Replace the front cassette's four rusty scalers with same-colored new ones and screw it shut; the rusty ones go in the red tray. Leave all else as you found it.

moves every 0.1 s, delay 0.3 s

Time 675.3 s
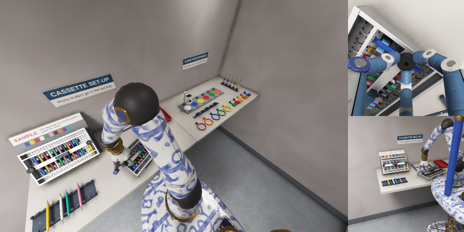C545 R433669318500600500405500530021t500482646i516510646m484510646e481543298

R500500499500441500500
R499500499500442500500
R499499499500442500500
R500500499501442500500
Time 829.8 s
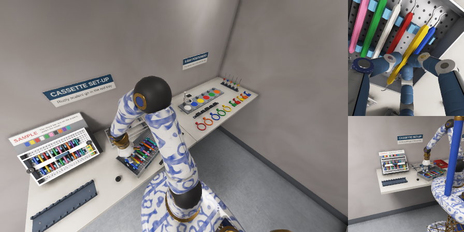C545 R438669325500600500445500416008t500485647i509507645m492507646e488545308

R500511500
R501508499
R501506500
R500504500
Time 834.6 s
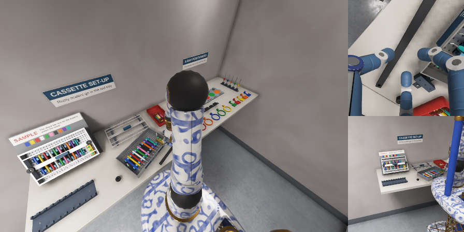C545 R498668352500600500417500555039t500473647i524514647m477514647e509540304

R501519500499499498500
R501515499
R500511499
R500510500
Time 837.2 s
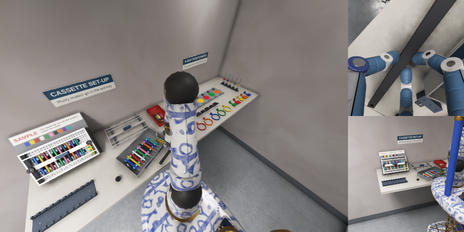C545 R498679352503600498416503554020t500480646i515509645m485509645e506546316

R497472500
R489480499t500505498i500496500m501497499
R479488497
R466496497
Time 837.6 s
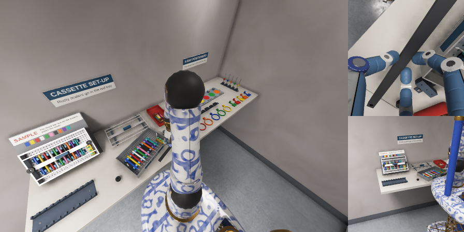C545 R498669352503600499416503554020t500480646i515509645m485508645e507541307

R457499496499501500500
R453501495
R452502494
R452502494
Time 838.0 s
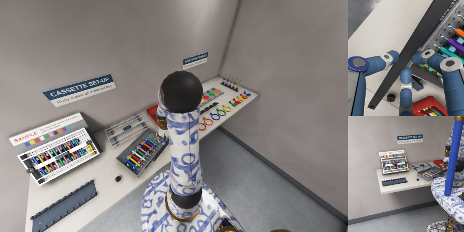C545 R488664351503600498416504554021t500480646i515509645m485509645e505539303

R452502495500500500500e483507510
R455501495
R460501495
R468501496t500504499i497498499m503498499
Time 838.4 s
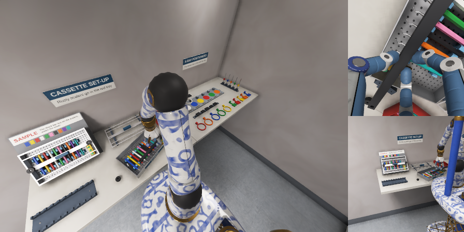C545 R468665348504600498416504555021t500480646i515509645m485509645e498541306

R478500497
R489500499
R496500500
Rt500506498i496497498m504497499
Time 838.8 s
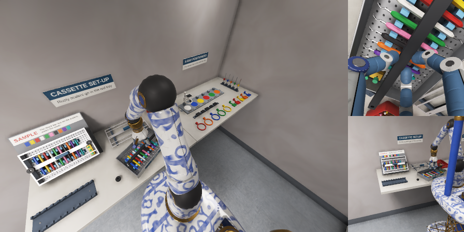C545 R452666347504600498416505555020t500480647i515509645m486509645e491544309

hold
hold
R500502499
R500504498
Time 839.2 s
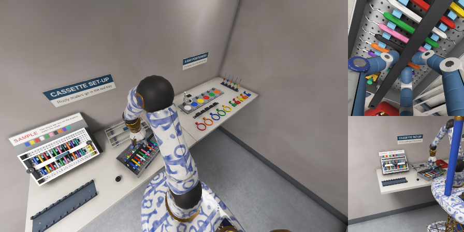C545 R450666346504600498416505555019t500481647i514509645m487509645e489545309

R500505499
R500504500
R500504500
R500504500
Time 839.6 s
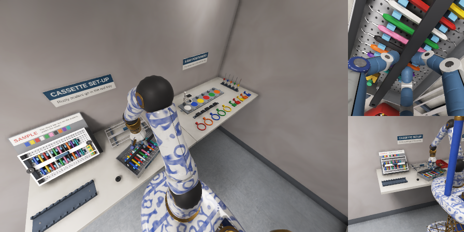C545 R450667346504600498416504555019t500481647i514509645m487509646e489545309

R500504500
R500504500
hold
Ri498497499m502496498
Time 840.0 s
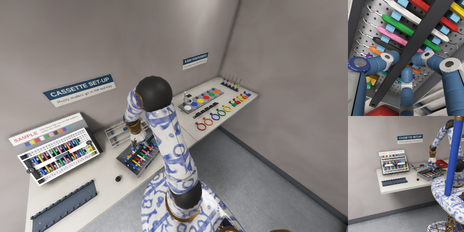C545 R450669346504600498416505555019t500481647i514509645m487509646e488546311

hold
hold
R500503500
R500507500
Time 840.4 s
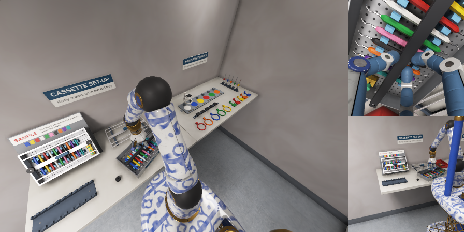C545 R450670346504600498416504555019t500481647i514509645m487509645e488547311

R500509500
R500509500
R500509500
R501508500t500504498i498498499m502498499
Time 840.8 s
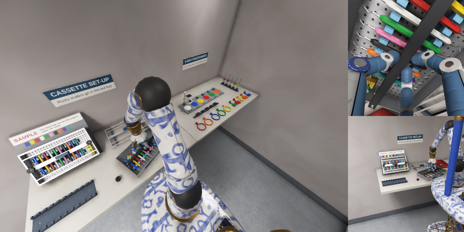C545 R450672346504600498416505555019t500481647i514509645m487509645e487547312

R501505500t500501500i499499500m501499500
Rt500499500i501500500m499500500
R500500500t500499500i501501500m499500500
Rt500498500i502501500m498501500
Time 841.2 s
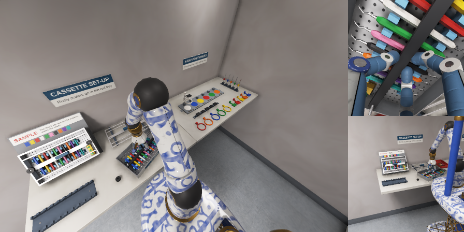C545 R450675346504600498416504555019t500481647i514509645m487509645e486549314

Rt500498500i503501500m497501500
Rt500494499i506503500m494503500
Rt500494500i507503501m492503501
Rt500496500
Ri504501501
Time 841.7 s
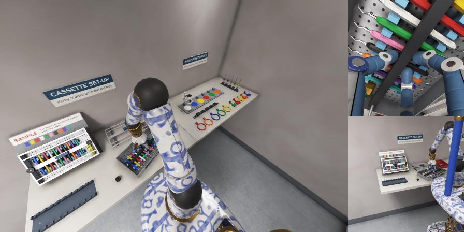C545 R450676346504600498416504555024t500478647i516511645m485510646e486549314

Rm497501501
Rm498501500
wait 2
R500489500
R499477501499501500500
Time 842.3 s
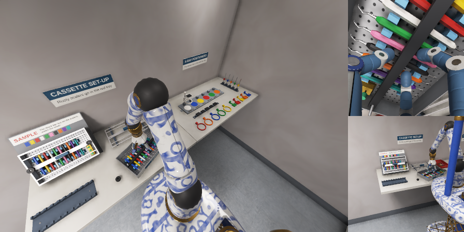C545 R450676346504600498416504555038t500473647i523513647m477514647e486549314

R495467506500502500500
R488465513500503500500t500501500m501499500
R478474524500505500500
R470486534500507500500
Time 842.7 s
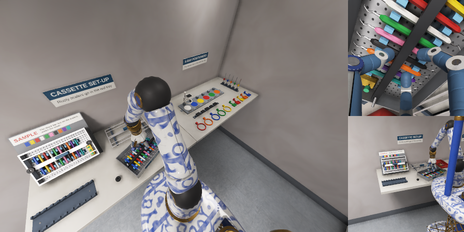C545 R450669347504600497417505555038t500473647i523513647m476514646e487547312

R463495542501508501500
R460499545502509501500
R459501546502509501500
R459501546502509502500
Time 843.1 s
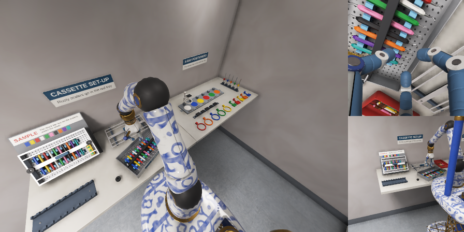C545 R440660358504600497422505562037t500474647i523513647m477513646e486548313

R460501545502509502500
R462501543502509502500
R467504537501508501500
R474507529501506501500
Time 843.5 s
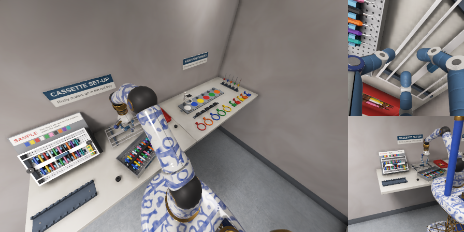C545 R423659377502600498430503572037t500474647i523513647m477513646e475561324

R484513518502504501500
R492516509
R497511503
R499504501
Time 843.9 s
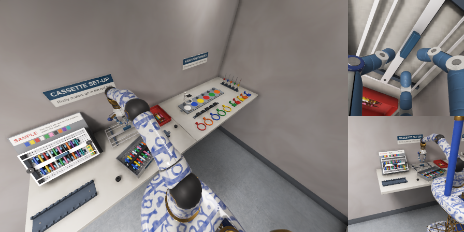C545 R411661391501600499438502579037t500474647i523513647m477513646e465580333

hold
hold
R500510499
R500519499
R500521499
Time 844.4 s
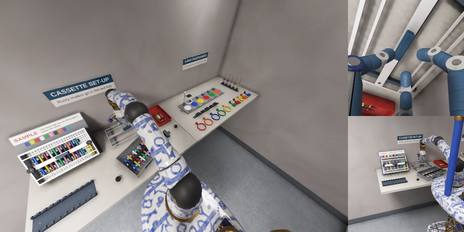C545 R409665392500600500439500579037t500474647i523513647m477513646e463585334

R500517500
R501515500
R501514500
R500508500
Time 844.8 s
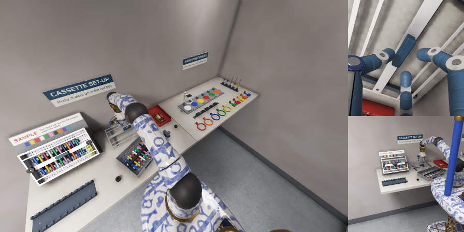C545 R409671392500600500439500579037t500474647i523513647m477513646e463587335

R500503500
R500500500
Rt500503500i498499500m502499500
Rt500509500i493496500m507496500
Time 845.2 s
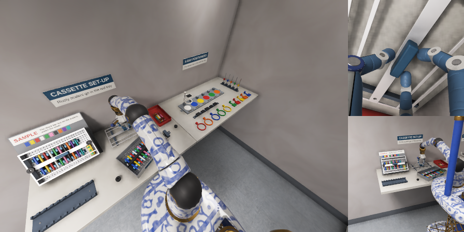C545 R409677392500600500439500579037t500474647i523513647m477513646e462589335

Rt500504500i497498500m503499500
Rt500505498i494496498m506497498
Rt500508496i490494495m510494495
Rt500513494i484491492m515491492
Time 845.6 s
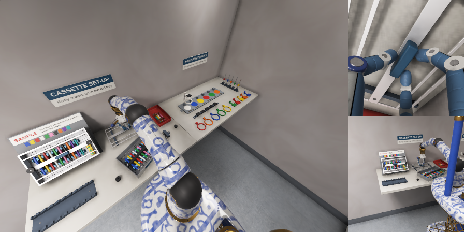C545 R409677392500600500439500579028t500479647i520511647m481511647e462589336

Rt500512495i487492494m512492494
Rt500512495i493493496m507493497
Ri498493498m503493498
Rt500513494i499492498m502493498
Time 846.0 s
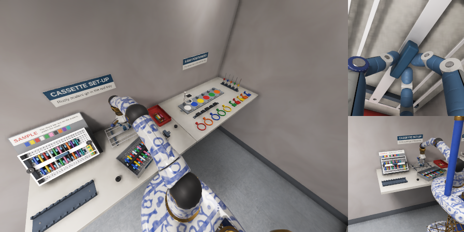C545 R409677392500600500439500579015t500481646i510509643m490509643e462589335

Rm502492498
R500499500
R500495500500499500500t500512495i499491498m501491498
R500491500
R500484500500498500500
R501478499499497500500t500513494i500491498m500492498
R503472496499496500500
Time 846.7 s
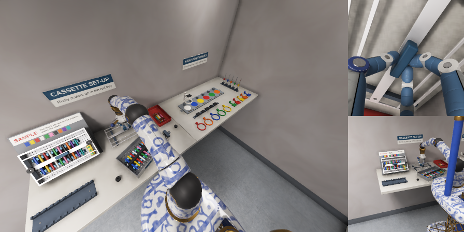C545 R409676392500600500438500579014t500481646i510508644m490508644e462589335

R507472492499495499500
R515480483499495499500i501492498m499492498
R525490473499495499500
R533496464499494499500
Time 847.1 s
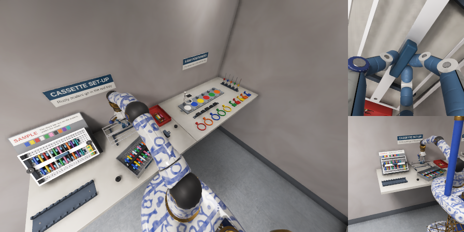C545 R410667391500600499435501576013t500480647i510507644m490507644e463585334

R538498458499493499500t500514493i502491498m498491498
R540500456499492498500e528461479
R540500455498492498500
R540500455498493498500
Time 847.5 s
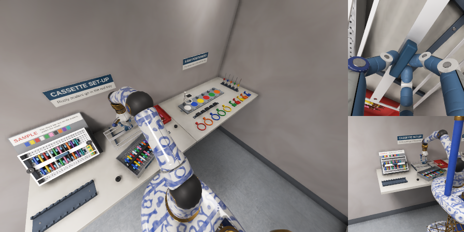C545 R421663379502600499429502570014t500480647i510507644m490507643e471569328

R538500456498493498500
R535500461498493498500
R530500467498494499500
R522500476498496499500
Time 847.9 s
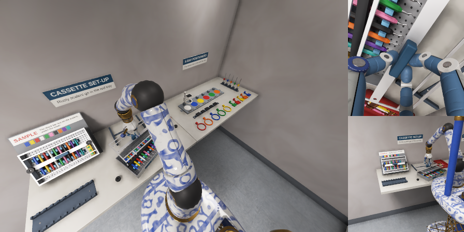C545 R438663360504600498421504561014t500480647i510507643m490507643e482553318

R515499483498498499500
R507499491499499499500
hold
Rt500515492i502492499m498492499
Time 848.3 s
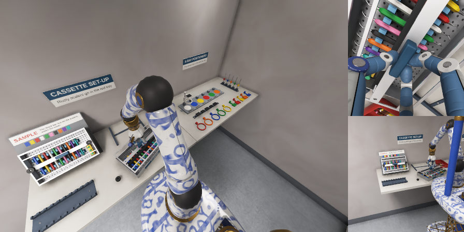C545 R449664348505600497417506555014t500480647i510506643m490507643e489546310

R500500501
hold
R500501501
R500503501
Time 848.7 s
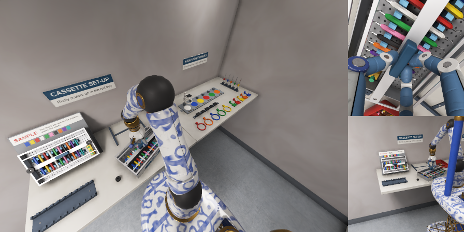C545 R450664346505600497417506555014t500480646i510507644m490507643e490545308

R500504501500501500500
R500504501
R500504501
R500504500
